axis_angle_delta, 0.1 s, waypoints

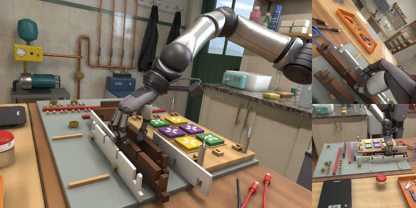R 594 -239 69, 0 1 -100, 100 -2 0, 22, tips 12 22 105, 18 57 106, 4 57 105, -11 58 102. Base. Camera 801 133 261, -55 -80 -25, -83 54 12

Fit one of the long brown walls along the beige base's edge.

position: 0.1 0.0 -2.4; gripper: 2.3; thumb: 0.0 -0.1 0.0; index: 0.0 0.0 0.0; middle: 0.0 0.0 0.0; ring: 0.0 0.0 0.0
base: 0.0 0.1 0.0
